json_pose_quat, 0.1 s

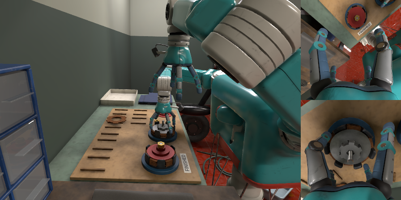R 360 -190 830, -1 1 -100, 93 37 0, 112, tips 0 -64 123, 87 0 116, 0 61 123, -87 0 116. L 353 103 1092, 0 0 -100, 0 -100 0, 126, tips 0 73 123, 73 0 123, 0 -73 123, -73 0 123. Base. Camera 430 621 1223, -1 -95 -31, -100 0 2
{"right": {"position": [0.360, -0.190, 0.830], "rotation": [0.004, -0.560, -0.828, -0.002], "gripper": 0.112, "thumb": [0.000, -0.064, 0.123], "index": [0.087, 0.000, 0.116], "middle": [0.000, 0.061, 0.123], "ring": [-0.087, 0.000, 0.116]}, "left": {"position": [0.353, 0.103, 1.092], "rotation": [0.000, 1.000, 0.000, -0.001], "gripper": 0.126, "thumb": [0.000, 0.073, 0.123], "index": [0.073, 0.000, 0.123], "middle": [0.000, -0.073, 0.123], "ring": [-0.073, 0.000, 0.123]}, "base": [0.000, 0.000, 0.000]}

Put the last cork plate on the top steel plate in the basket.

{"right": {"position": [0.365, -0.192, 0.854], "rotation": [0.005, -0.562, -0.827, -0.001], "gripper": 0.126, "thumb": [0.000, -0.072, 0.123], "index": [0.094, 0.000, 0.111], "middle": [0.000, 0.073, 0.123], "ring": [-0.091, 0.000, 0.113]}}
